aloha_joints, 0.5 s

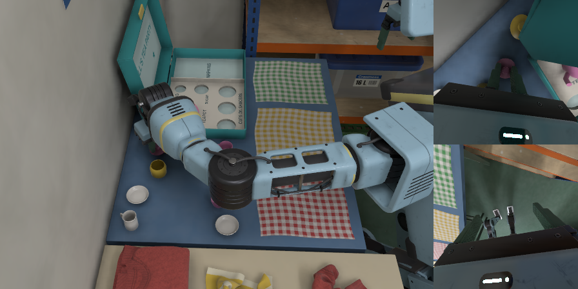R joints 141 36 -86 108 -74 98 -106, 478 -140 166, 0 0 -100, 0 -100 0, 110. L joints 123 81 -89 76 89 -77 8, 513 636 23, 18 4 -98, 21 -98 0, 21. Torso joints 259. Base. Camera -296 833 948, 60 -28 -75, -43 -90 0
[2.142, 1.409, -1.553, 1.333, 1.546, -1.347, 0.137, 0.19, 2.462, 0.625, -1.499, 1.884, -1.297, 1.716, -1.854, 1.00, 0.259, 0.000, 0.000, 0.000]

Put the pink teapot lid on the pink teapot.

[2.140, 1.410, -1.553, 1.335, 1.546, -1.345, 0.138, 0.09, 2.462, 0.625, -1.499, 1.884, -1.297, 1.716, -1.855, 1.00, 0.259, 0.000, 0.000, 0.000]
